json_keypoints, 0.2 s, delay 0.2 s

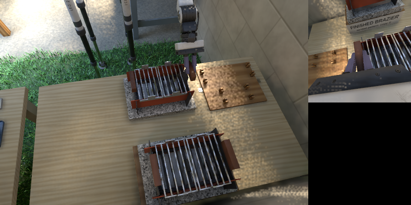R 703 374 173, 74 0 -68, 1 -100 1, 19. Base. Camera 1128 110 824, -42 11 -90, 19 98 3
{"arm": {"points": [614.6, 373.5, 254.4, 702.8, 393.2, 173.0, 703.2, 354.0, 173.4]}, "base": [0.0, 0.0, 0.000]}

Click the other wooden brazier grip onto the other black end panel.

{"arm": {"points": [617.1, 373.5, 253.5, 704.3, 384.0, 171.2, 704.5, 363.8, 171.3]}, "base": [0.1, 0.1, 0.000]}
